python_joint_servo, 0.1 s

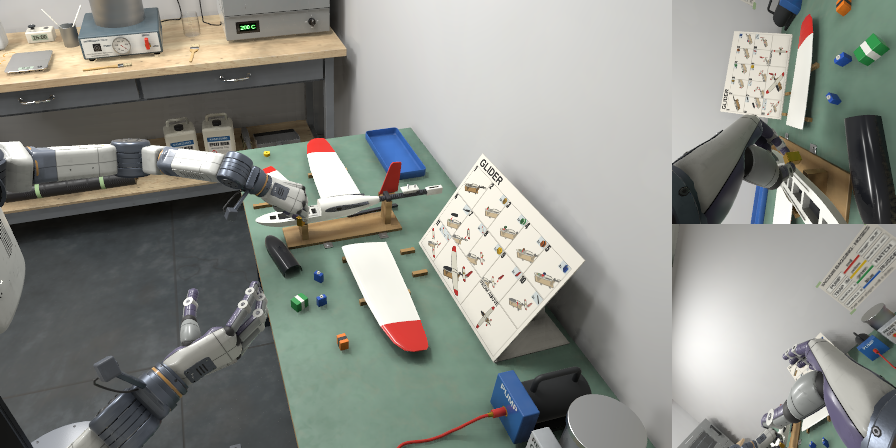R joints 13 46 19 111 -75 38 -134, 546 -332 386, 32 93 15, 91 -35 20, 88, tips 15 -5 125, 21 99 126, 4 98 126, -12 100 122, -28 99 105. L joints 69 29 -65 76 37 -58 0, 757 169 120, 38 36 -85, -77 63 -8, 4, tips 15 -33 124, 16 -59 125, 7 -45 62, -10 -43 56, -22 -42 51. Torso joints 705. Base. Camera 563 -962 1000, 19 76 -62, 97 -25 -1
right.servo_j([0.220, 0.797, 0.338, 1.932, -1.309, 0.655, -2.335])
right.gripper.move(0.088)
right.move_thumb(0.015, -0.005, 0.125)
right.move_index(0.021, 0.099, 0.126)
right.move_middle(0.004, 0.098, 0.126)
right.move_ring(-0.012, 0.100, 0.122)
right.move_little(-0.028, 0.099, 0.105)
left.servo_j([1.206, 0.498, -1.138, 1.325, 0.643, -1.013, -0.005])
left.gripper.move(0.004)
left.move_thumb(0.015, -0.033, 0.124)
left.move_index(0.016, -0.059, 0.125)
left.move_middle(0.007, -0.045, 0.062)
left.move_ring(-0.010, -0.043, 0.056)
left.move_little(-0.022, -0.042, 0.051)
torso.move(0.705)
base.move(0.000, 0.000, 0.000)

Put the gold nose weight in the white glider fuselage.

right.gripper.move(0.089)
right.move_thumb(0.015, -0.006, 0.124)
right.move_middle(0.004, 0.099, 0.126)
right.move_ring(-0.013, 0.100, 0.122)
left.servo_j([1.203, 0.603, -1.097, 1.380, 0.882, -0.922, -0.236])
left.gripper.move(0.000)
left.move_thumb(0.016, -0.044, 0.120)
left.move_index(0.017, -0.049, 0.121)
left.move_middle(0.007, -0.044, 0.063)
left.move_ring(-0.010, -0.044, 0.055)
